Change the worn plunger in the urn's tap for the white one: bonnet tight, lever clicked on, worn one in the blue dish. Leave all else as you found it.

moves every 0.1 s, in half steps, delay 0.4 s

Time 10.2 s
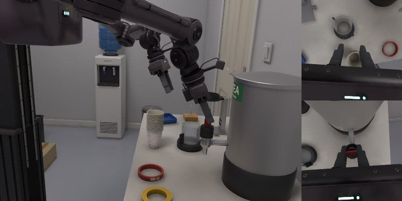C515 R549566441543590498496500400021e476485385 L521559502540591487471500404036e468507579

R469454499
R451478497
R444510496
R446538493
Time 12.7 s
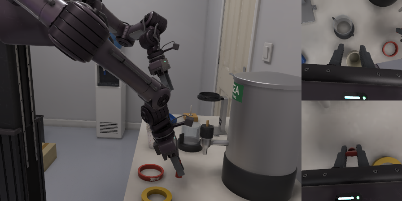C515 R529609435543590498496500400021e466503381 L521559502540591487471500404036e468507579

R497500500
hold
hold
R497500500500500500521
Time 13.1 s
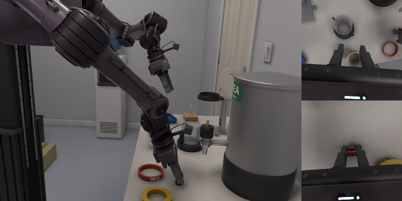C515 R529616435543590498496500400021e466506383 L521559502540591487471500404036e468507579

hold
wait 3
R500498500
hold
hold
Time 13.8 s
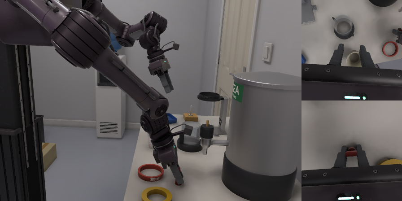C515 R529616435543590498496500400024e466506383 L521559502540591487471500404036e468507579

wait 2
R493484498
R484468498e502480484
R476448501
R473436501500504500514
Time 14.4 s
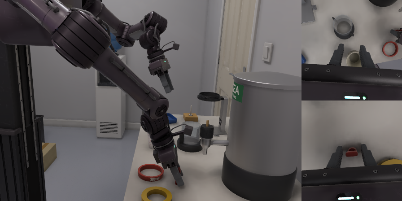C515 R529616435543590498496500400042e466506384 L521559502540591487471500404036e468507579

R483436508500514500500
R494442517500526500500
R506440527500542500500
R515434533499552501500
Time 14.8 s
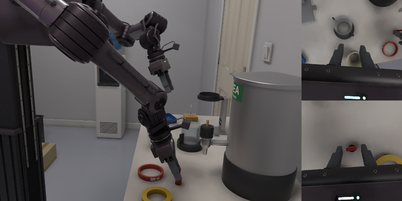C515 R526609435543590498496500400042e466502380 L521559502540591487471500404036e468507579

R523426533500552503500
R532418528500548500500e543492580
R539416521500538500500e553456574
R545418515499528501500e552432564
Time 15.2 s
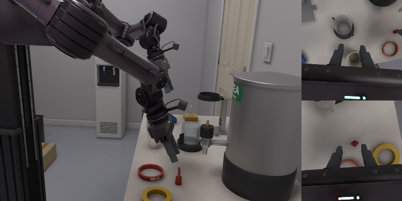C515 R525595438542590490476501403049e466501380 L521559502540591487471500404036e468507579

R542428507499520501500e543426551
R537440504500512500500e532430536
R525456501500506500500e519450523
R516470499e511468517
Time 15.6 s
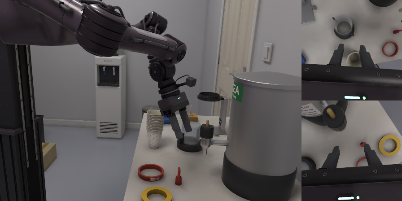C515 R532578445536591477444501417056e475499395 L521559503540591487471500404036e468507579

R504486499500502500500
hold
hold
hold
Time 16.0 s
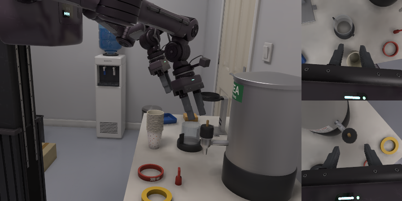C515 R541565446533591473436500423056e482485403 L521559503540591487471500404036e468507579

R504510493500502500500e501500507
R513522488500508500500e501504513
R516530485500514500500e501512521
R517536483500520500500e501516530
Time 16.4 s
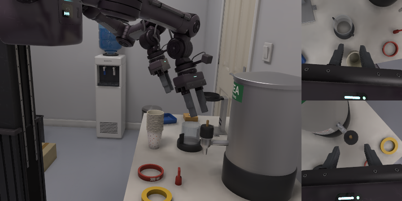C515 R542563446532591472435500424056e483483404 L521559502540591487471500404036e468507579

R515536483500530500500
R510532485500540500500
R505528487500548500500
R502522490500552497500
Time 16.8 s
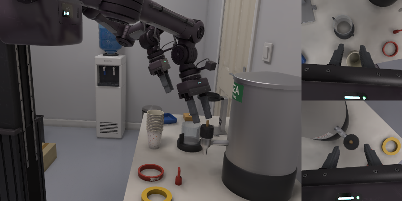C515 R545569444529591470429500429056e483484407 L521559502540591487471500404036e468507579

R497512494500544497500
R497504494500536500500
R494500494500524500500
R490498495500512500460
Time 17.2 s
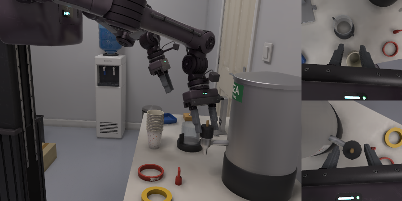C515 R548575441520591463413499452056e483488419 L521559502540591487471500404036e468507579

R492498491500504500460
R492498494499500499460
R493496493
R492496494500500500460
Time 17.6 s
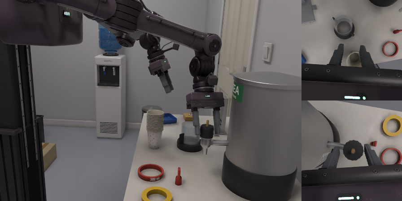C515 R548578441509591459402500478056e480490437 L521559503540591487471500404036e468507579

R497496494501500499490
R497496494501500499490
R497496494501500499490
hold
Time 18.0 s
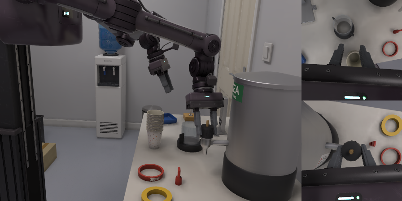C515 R548578441508590458402499479040e480490440 L521558502541591487471500404036e468507579

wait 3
R499494496501488499500
R502494496501474499500
R502494496501458499500
R502494496501448499500
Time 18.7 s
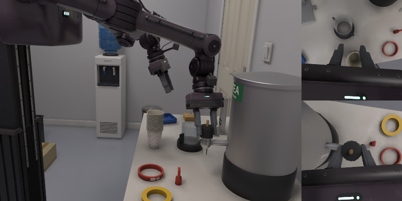C515 R548578441508591458402499480040e480490439 L521559502540591487471500404036e468507579

R503494497501438499500
R506494497501422499500
R504494499501406499500
R504494499501398499500
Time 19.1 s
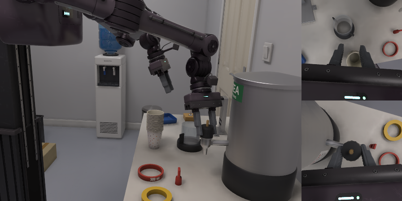C515 R548578441515591460407499463040e482489426 L521559502540591487471500404036e468507579

R504494502501394499500
R503494503501394499500
R501494504501394499500
R501494504503394500500
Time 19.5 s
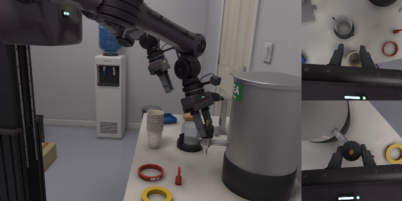C515 R548578441535591475443499418040e482486403 L521558502541591487471500404036e468507579

R500494506503394500500
R498494504503394500500
R497494506501396499500
R496494504501404499500
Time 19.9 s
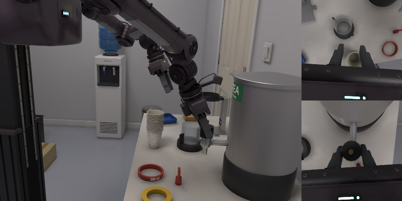C515 R548578442541591508521499402040e477479385 L521558502540591487471500404036e468507579

R496494504503418500500
R496492504503452500500
R498492504503484500511
hold
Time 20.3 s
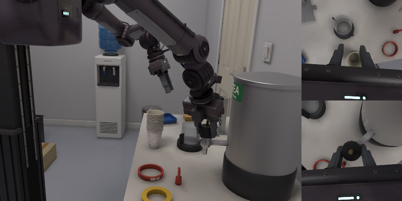C515 R548578442523591536585500447040e477474384 L521559502540591487471500404036e468507579

hold
hold
hold
hold
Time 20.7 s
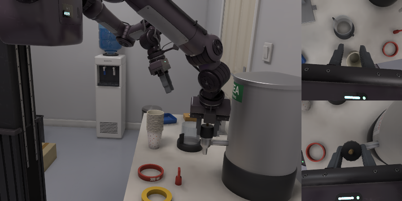C515 R548578442507591541599500483040e480473390 L521559502540591487471500404036e468507579

R496500498500506500500
R497500497500536500500
R497500497500568500500
R499498496500592500500
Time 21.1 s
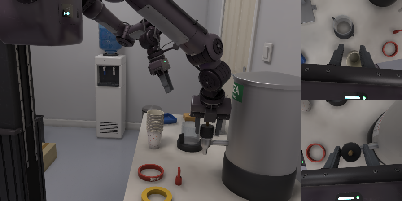C515 R548577443507590542599500484051e480472390 L521559502540591487471500404036e468507579

R502498496500604500500
R502498496500610500500
R502498496500610500500
R502498496500610500500
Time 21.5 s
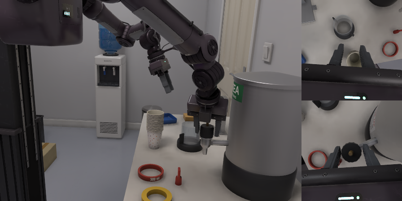C515 R548577443515591540594500465051e477474385 L521559502540591487471500404036e468507579

R500500494499612501500e528532573
R497500494499610501500
R496498496499608499500
R494498494499602499500
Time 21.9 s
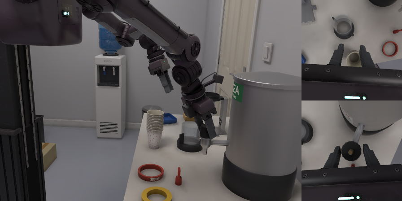C515 R549577442540591513530500405051e476480383 L521559502540591487471500404036e468507579

R493500496499592501500e515516621
R493500496499576501500e508504613
R494496497500554500500
R493496496500538500500
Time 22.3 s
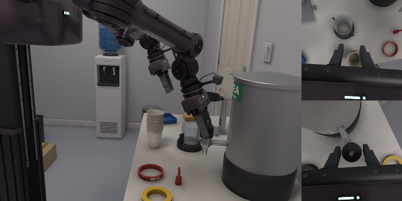C515 R549577441537591479449501414051e481487400 L521559502540591487471500404036e468507579

R493498496500534500500
R496498498500532500500
R493498498500524500460
R490498498500512500460
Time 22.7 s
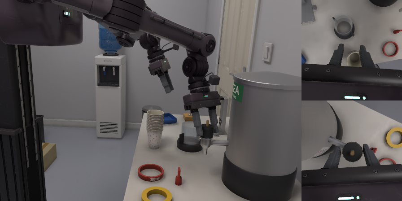C515 R548577441519591462410500456051e483490421 L521559503540591487471500404036e468507579

R492498494499502499460
R493496493
R495496491500500500500
R496496496501500499460
